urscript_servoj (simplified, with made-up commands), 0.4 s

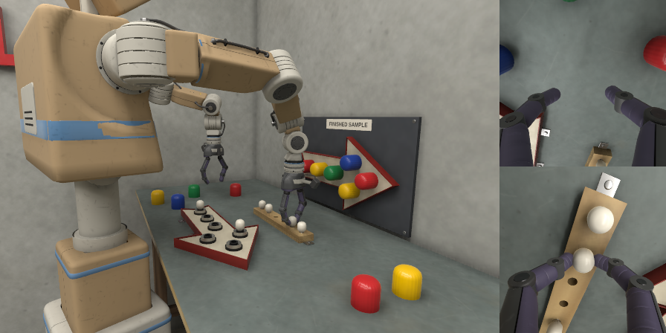R joints 91 12 -127 60 -57 18 -37, 482 -231 44, 0 1 -100, -100 0 0, 20, tips 0 -18 146, 0 19 147. L joints 92 6 -117 46 -71 19 -47, 502 207 97, 0 0 -100, 100 0 0, 53, tips 0 35 146, 0 -35 147. Torso joints 560. Base. Camera -209 -808 351, 66 74 -16, 75 -67 0
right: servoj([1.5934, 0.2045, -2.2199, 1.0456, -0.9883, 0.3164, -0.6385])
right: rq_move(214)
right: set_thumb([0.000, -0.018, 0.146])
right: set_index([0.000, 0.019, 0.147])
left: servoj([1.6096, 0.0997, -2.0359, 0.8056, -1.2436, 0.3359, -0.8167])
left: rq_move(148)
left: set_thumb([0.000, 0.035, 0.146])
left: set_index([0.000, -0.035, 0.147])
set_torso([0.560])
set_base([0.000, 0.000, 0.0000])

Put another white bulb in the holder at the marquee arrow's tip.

right: servoj([1.6259, 0.2108, -2.2100, 1.0768, -1.0158, 0.3158, -0.6284])
right: rq_move(245)
right: set_thumb([0.000, -0.006, 0.142])
right: set_index([0.000, 0.002, 0.140])
left: rq_move(147)
set_base([0.000, 0.000, 0.0002])
